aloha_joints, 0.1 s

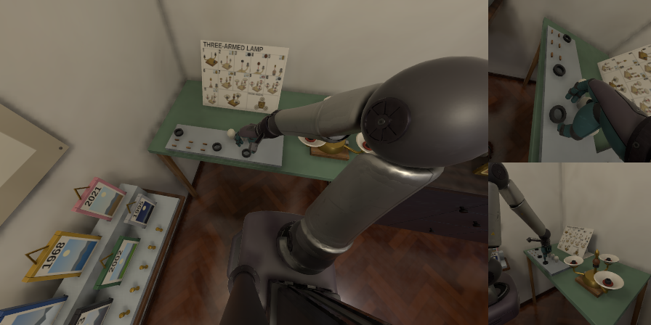R joints -4 15 16 122 55 25 -89, 412 211 852, 0 0 -100, 49 87 0, 53, tips 15 13 124, 24 80 125, 6 81 125, -10 41 66, -22 39 60. Torso joints 558. Base. Camera 7 164 1427, 49 7 -87, 14 -99 0
[-0.072, 0.253, 0.277, 2.135, 0.957, 0.435, -1.556, 0.55, 0.015, 0.013, 0.124, 0.024, 0.080, 0.125, 0.006, 0.081, 0.125, -0.010, 0.041, 0.066, -0.022, 0.039, 0.060, 0.558, 0.000, 0.000, 0.000]

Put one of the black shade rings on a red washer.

[-0.074, 0.280, 0.275, 2.143, 1.010, 0.413, -1.620, 0.55, 0.015, 0.012, 0.124, 0.024, 0.080, 0.125, 0.006, 0.080, 0.125, -0.010, 0.041, 0.065, -0.021, 0.039, 0.059, 0.558, 0.000, 0.000, 0.000]
